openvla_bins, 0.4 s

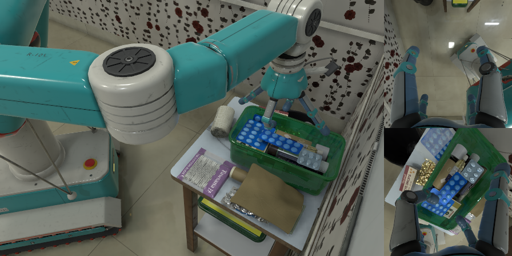R 184 -21 599, 11 73 68, -63 57 -52, 46, tips 0 -30 111, 95 0 110, 0 30 111, -91 0 113. L -151 -400 674, 2 69 72, 19 71 -68, 126, tips 0 73 123, 73 0 123, 0 -73 123, -73 0 123. Camera 1027, -2 -68 -73

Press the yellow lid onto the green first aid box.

68 104 165 122 135 121 93 128 128 128 128 128 128 128 128 128 126 128 126 120 102 154 128 128 128 255 128 128 128 128 128 128 128 128 128 128 128 128
